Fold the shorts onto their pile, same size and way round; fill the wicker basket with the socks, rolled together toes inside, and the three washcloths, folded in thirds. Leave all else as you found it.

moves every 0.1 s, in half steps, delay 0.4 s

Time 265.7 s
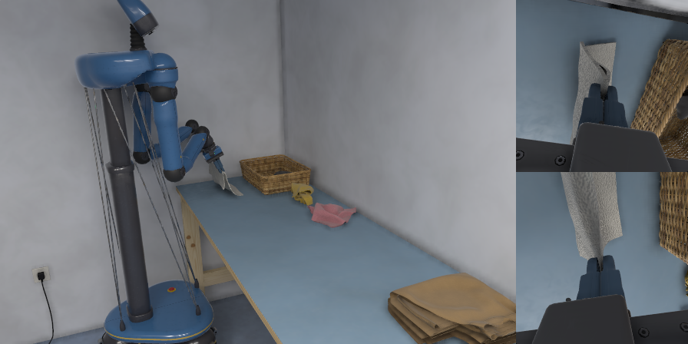C516 R443669825536592513586462533005e396644748 L422669882536592513587461531005e338643834

R529444506506498485500 L525444505505498484500
R530442504506500482500 L526442506506498482500
R531440507506500482500 L529440506507500483500
R533440508507500483500 L529442506507500483500
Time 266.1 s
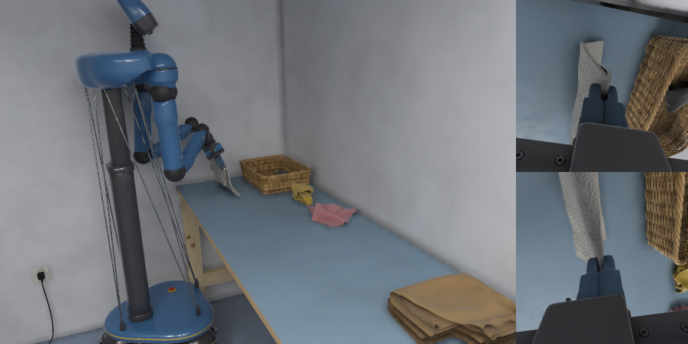C516 R446663826541590515584456532005e397644749 L425663883541590515584456531005e339643835

R533446508507500483500 L530446508506498485500
R533450508506500485500 L531450507505498487500
R534454506505500487500 L533454508504500489500
R535458507504500489500 L533458508504500489500
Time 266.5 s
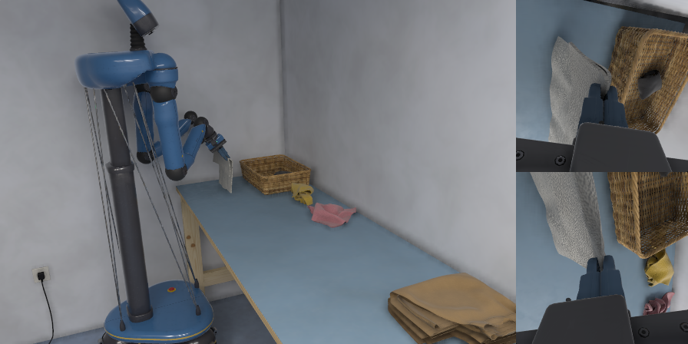C516 R453650827551584520578445530005e398644753 L431650884551583520578445530005e343644837

R536458510504500489500 L536458510504500489500
R538456511504500486500 L538458511504500489500
R541458510505500487500 L540458512504500489500
R542462511504500489500 L540462512504500489500
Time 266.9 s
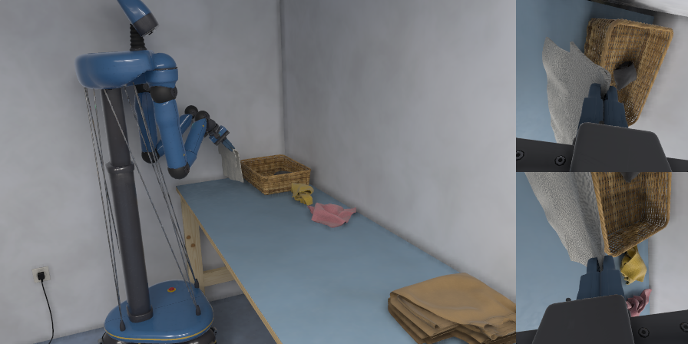C516 R460639829560577523572436527005e400643757 L438639885559577523572436528005e349644841

R542466511503500490500 L541466513503500490500
R541472513502500492500 L541472513502500492500
R540480515501500494500 L541480513503500495500
R540486515 L542486516502500497500
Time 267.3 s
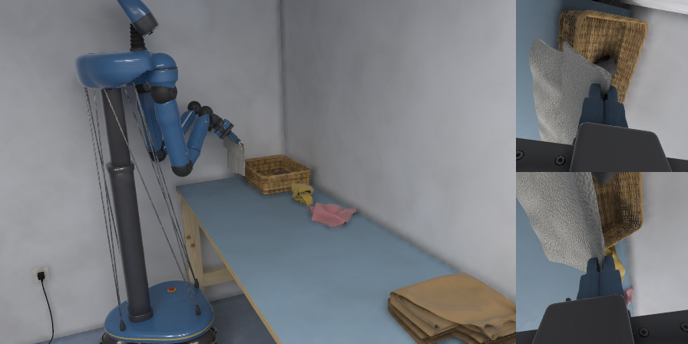C516 R468630831566571526566429525005e404642762 L446630888565571526566430526005e357644846

R540494515501500498500 L542492516
R544498517 L544498517500500500500
R547500519500500500500 L545502518499500502500
R548500517498500503500 L547502519498500503500
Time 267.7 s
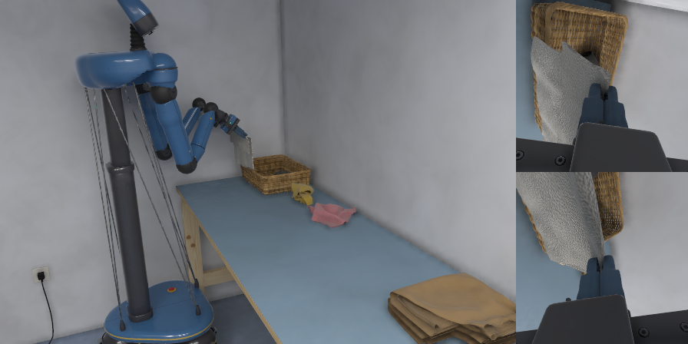C516 R478624834570567527562425524005e408640768 L455624890569567527562426524005e365643850

R545500518500500504500 L547502519498500503500
R542502516500500504500 L543502518500500504500
R532504512498500503500 L531502514499500506500
R523504509497500505500 L521502508499500506500
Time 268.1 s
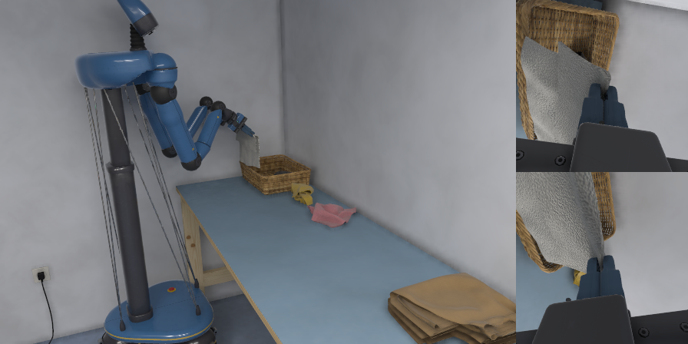C516 R487624837570567527562425524005e413638772 L465624894569567527562426524005e374640853

R511508504499500506500 L511510504497500505500
R506518501498500508500 L505518503496500507500
R503530499498500508500 L502530501497500510500
R502540501497500510500 L502540501497500510500
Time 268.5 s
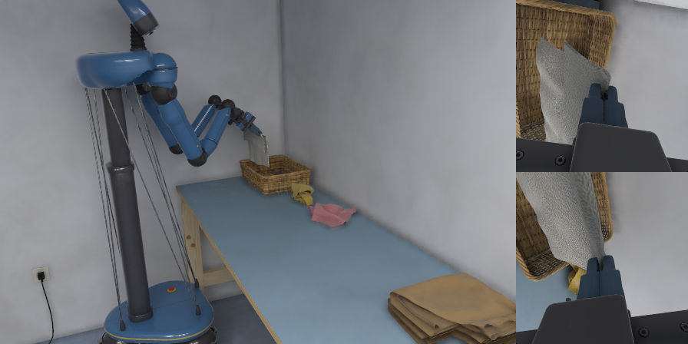C516 R497624841567570526565428525005e420634777 L474624898566570526565429525005e382637857

R502548501496500511500 L502548501497500510500
R502550501496500511500 L502550501497500510500
R500550500496500511500 L500550500497500510500
R500546500495500509500 L500546500497500510500
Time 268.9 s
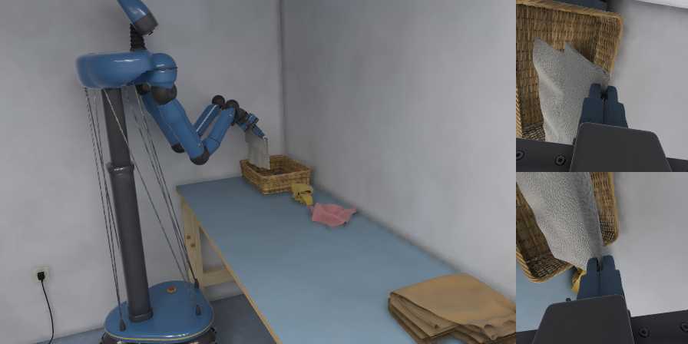C516 R499628842563574525569433526005e422633777 L476628898562574524569433527005e385636858

R498538499496500507500 L498538499497500510500
R498528499499500506500 L498526499
R498514499500500504500 L500514500499500502500
L500504500499500502500
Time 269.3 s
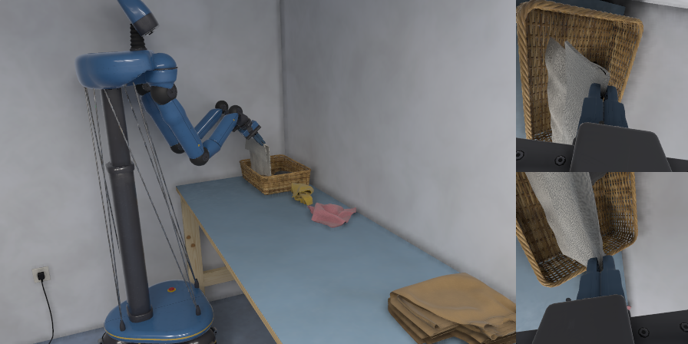C516 R499639842556579522574439528005e422634776 L477639899557579522574439529005e383637857

R500500500
R500500500499500502500
hold
hold
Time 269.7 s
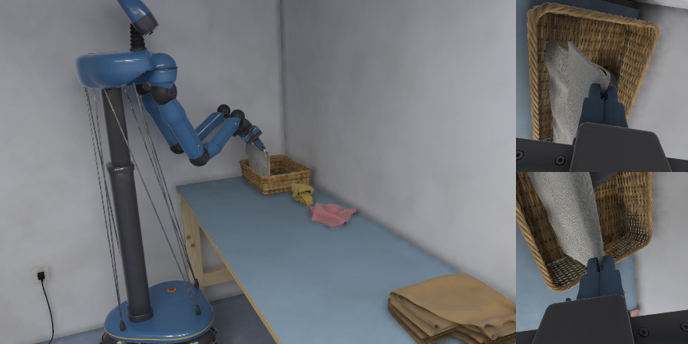C516 R499646842553582521577443529005e422634775 L477646899553582520577443530005e383637857

hold
hold
hold
hold
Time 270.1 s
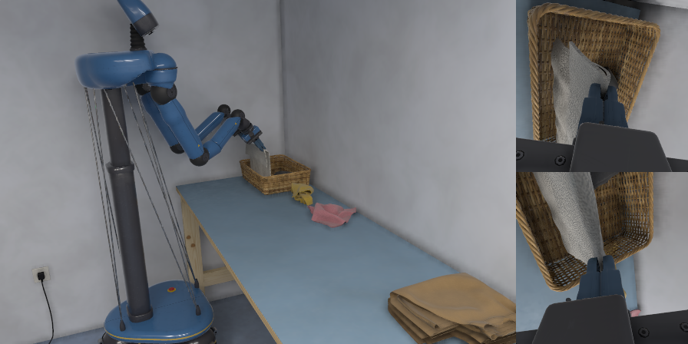C516 R499646842553582521577443530005e422634776 L477646899553583520577444530005e383637857

hold
hold
hold
hold
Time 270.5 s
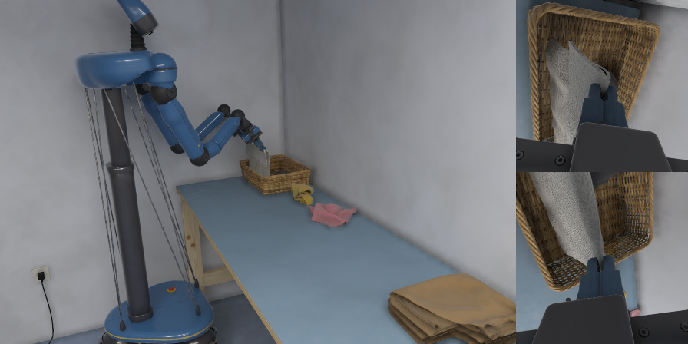C516 R499646842553582521577443530005e422634776 L477646899553583520577444530005e383637857

hold
hold
hold
R497502498498500503500 L497502498499500502500
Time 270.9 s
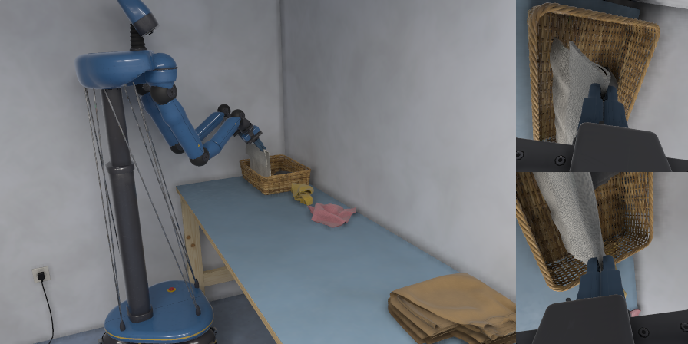C516 R499646842553582521577443530005e422634776 L477646899553583520577444530005e383637857

R493504496497500505500 L492506498500500504500
R491508495497500505500 L489508496499500506500
R489510496496500507500 L489508496496500507500
R487510495497500510500 L489510496496498507500
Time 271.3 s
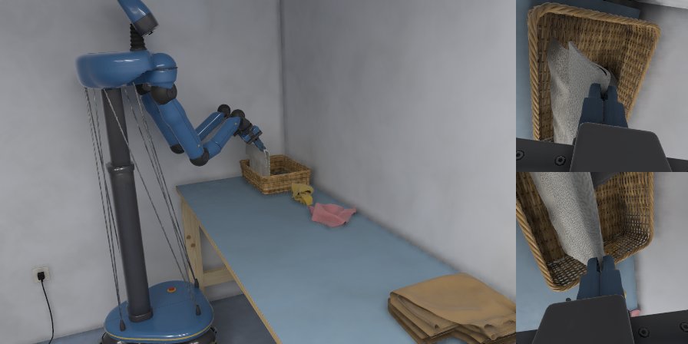C516 R499646842553582521577443530005e422634776 L477646899553583520577444530005e383637857

R489510496498500508500 L489510496498498508500
R491510495496500507500 L491510495498500508500
R493512496497500505500 L495510497
R498510499498500503500 L498510499498500503500
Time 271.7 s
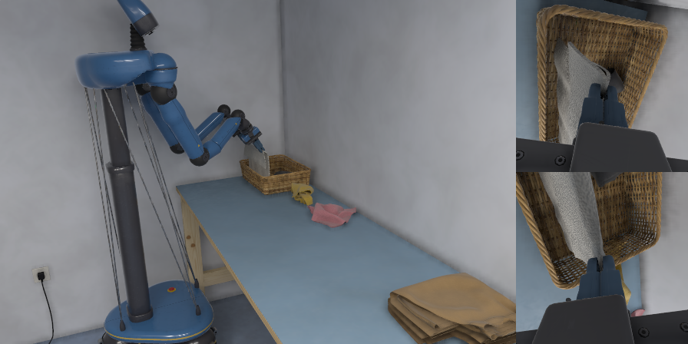C516 R497648841549585519579447531005e422634776 L475647898549585519579447531005e383637857

R502510501498500503500 L502510501498500503500
R505510503 L505510503
R510510503501500503500 L507512504501500503500
R511510504 L511512504
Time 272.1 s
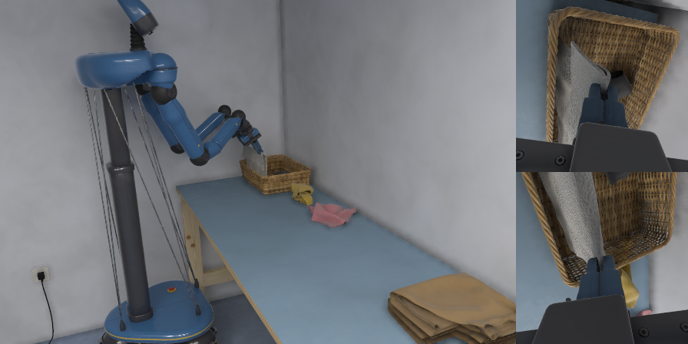C516 R495650840545588517582452532005e422634776 L473650897545587518581451532005e383637857

R513510505499500502500 L513510505
R518512506 L517510507
R521512508 L520512509
R524514510 L526514511
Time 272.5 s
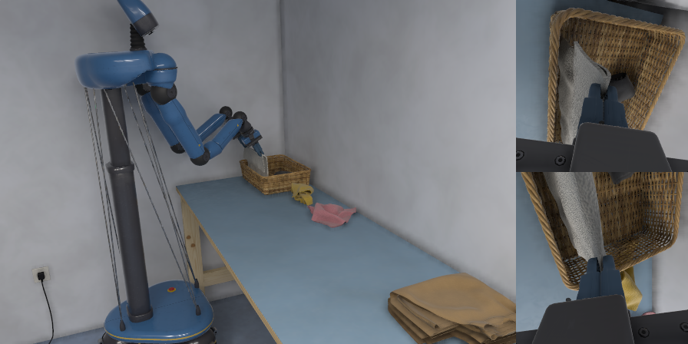C516 R496652841543589517582453532005e423633776 L474652898543588517582453532005e384636858

R531514511 L529514510
R532514512 L532514512
R532514512 L532514512
R531514511 L530514513
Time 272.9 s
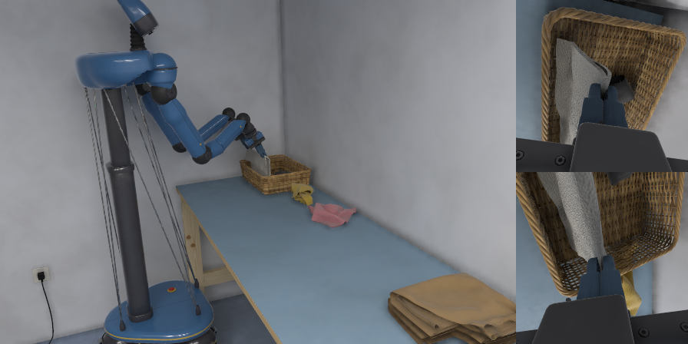C516 R500655842543589516583454532005e425632778 L478655899543589517583454532005e386635859

R527516509 L526516511
R523518509 L523518509
R521518508 L521518508500500500500
R521518508 L520520509499500502500
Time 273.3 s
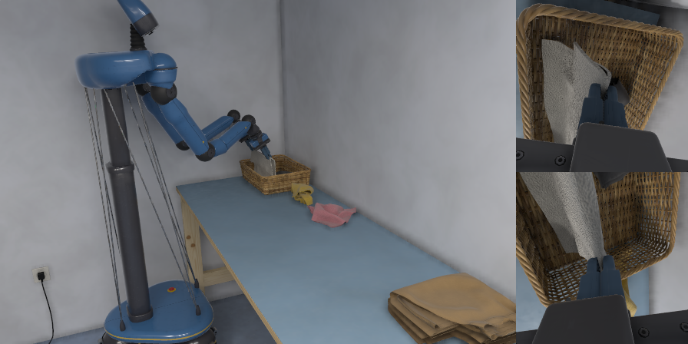C516 R507659845543589516583454532005e429629780 L485659902543589517583454532005e391633860

R519522507499500502500 L520522509
R517524507498500503500 L518522508499500502500
R515522506 L515522506
R512522503501500503500 L511522504499500502500
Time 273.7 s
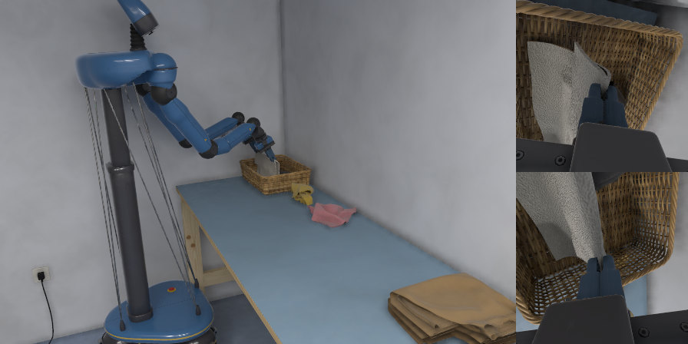C516 R513663847543589516583454532005e433627782 L490663904543589517583454532005e395630862

R511522502500500504500 L508522502
R508520502 L508520502499500502500
R503520502498500503500 L505520503500500504500
R503520502 L503520502
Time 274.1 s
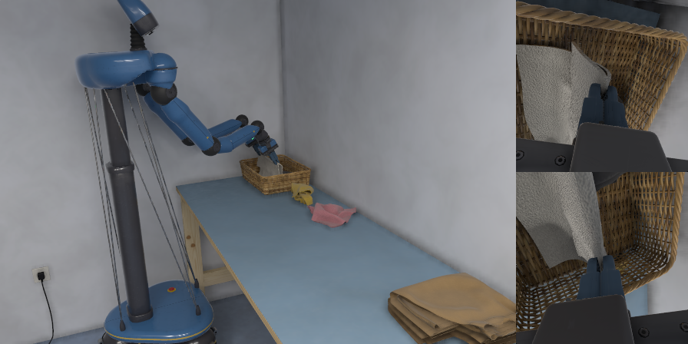C516 R517668849542590516583456533005e436624784 L495668906542589516583455533005e398628864

R504520500499500502500 L502520501499500502500
R503518499498500503500 L502516501499500502500
R500512500 L502512501
L502506501499500502500
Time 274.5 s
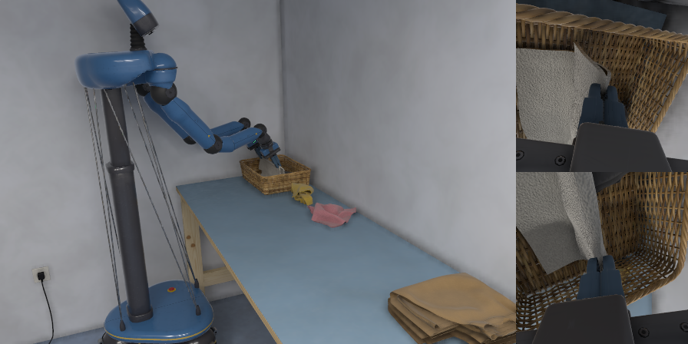C516 R519673849539591515584458533005e438622785 L496673906540590516584457533005e400626865

hold
R500500500
hold
hold
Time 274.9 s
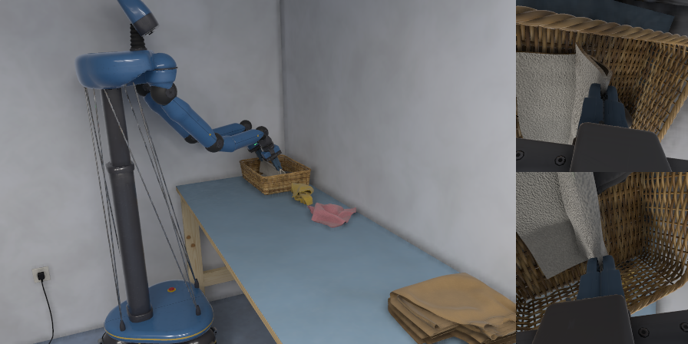C516 R519677850538591514585459533005e439620786 L497677907538591515585459533005e402625865

R498498499
hold
hold
hold
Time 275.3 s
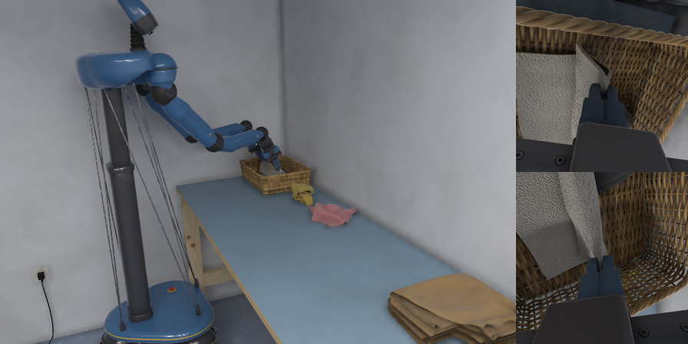C516 R519677850538591514585459533005e439620786 L497677907538591515585459533005e402625865

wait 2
R498504499498500503500 L497504498501500503500
R497510498498500508500 L493510496499498506500
R494512499497500510500 L492514498497498510500
R490516497497500510500 L490516497496500511500
R489516496496498511500 L489514496496500511500
R490514497495498513500 L489514496496498511500
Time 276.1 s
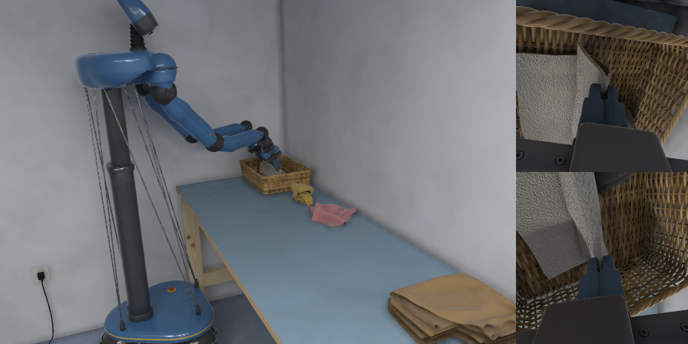C516 R519678850537592514586461534005e439620786 L497678906537592515586461533005e402625865

R489512496495498513500 L487514495496498511500
R485512494496498511500 L483512493496498511500
R483510493496500511500 L482510492496498511500
R482510492495500513500 L477510491495498513500
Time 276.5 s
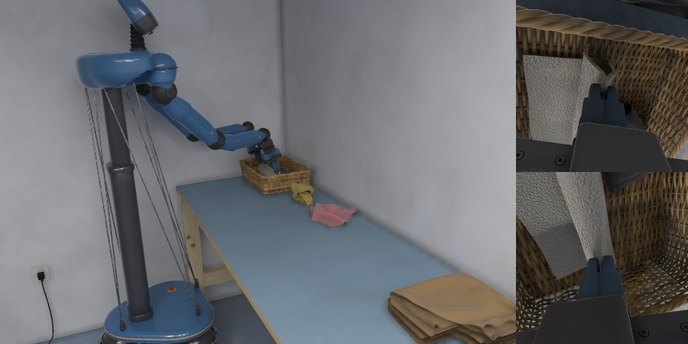C516 R517681849529595512588469535005e441618788 L495681906529595512588469535005e404623866

R482510492495498513500 L477510491495498513500
R482510492495498513500 L477510491495498513500
R482510494494498515500 L477510491493498512500
R482510494494496515500 L476510490493498512500
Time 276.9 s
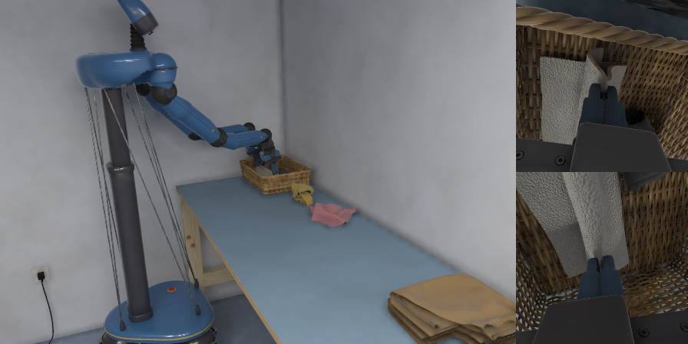C516 R514684848521597508590478537005e444615789 L491684904520597509590478537005e406621867

R483508493495496513500 L479508492495496513500
R485506494496498511500 L483506493496498511500
R491502495 L490502494
L495500497499500502500
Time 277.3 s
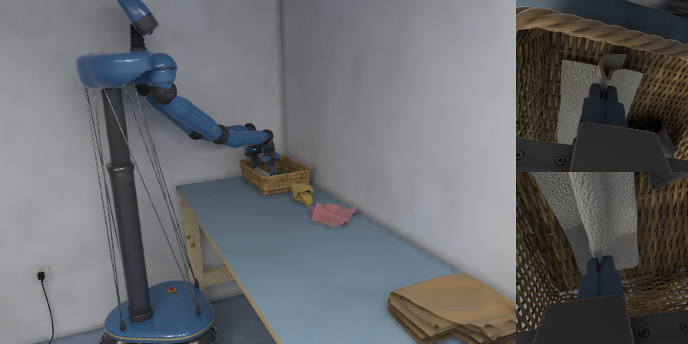C516 R510686847511599504591489539005e446612791 L486686902511599505591488540005e407620867

R498500499
hold
hold
L500500500
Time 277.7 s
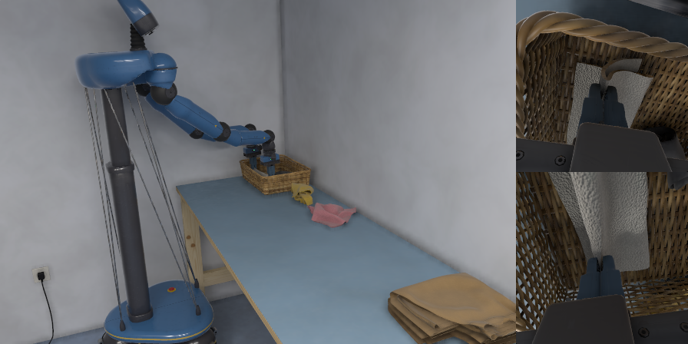C516 R508688845504600502591495541005e448609792 L483688901505600502591495541005e408619867

R498510499e500510500 L500510500e500510500
R498526499e500524500 L500524500e500524500
R498536499e500536500 L500536500e500538500
R500534500e502536501 L502534501e500538500
R500524500e502524501 L500524500e500526500
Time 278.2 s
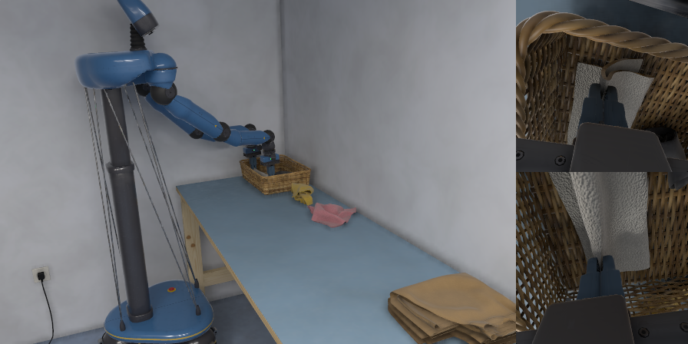C516 R508687846505600502591495541005e448609792 L483688901505600502591495541005e408619867

hold
hold
hold
R495500497498498503500 L492504498498498503500
